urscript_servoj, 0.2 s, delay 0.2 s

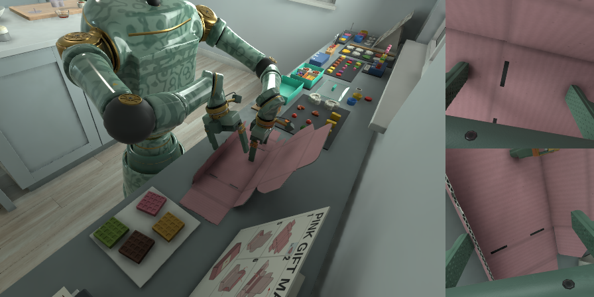R joints 102 23 -101 123 91 -101 42, 453 -44 876, 41 4 -91, 91 6 41, 110. L joints 74 25 -73 96 104 -118 110, 498 97 795, 0 0 -100, 8 -100 0, 109. Torso joints 241. Base. Camera 732 -547 1389, -38 63 -67, 81 58 8
servoj([1.7820, 0.3998, -1.7567, 2.1496, 1.5948, -1.7673, 0.7258]) # right
rq_move(0) # right
servoj([1.2850, 0.4406, -1.2827, 1.6830, 1.8224, -2.0572, 1.9277]) # left
rq_move(1) # left
set_torso([0.241])
set_base([0.000, 0.000, 0.0000])

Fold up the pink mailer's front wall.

servoj([1.8980, 0.4939, -1.7344, 2.3098, 1.7494, -1.8003, 0.7784]) # right
servoj([1.2606, 0.4434, -1.2775, 1.6754, 1.8036, -2.0391, 1.8949]) # left
set_base([0.000, 0.000, 0.0002])
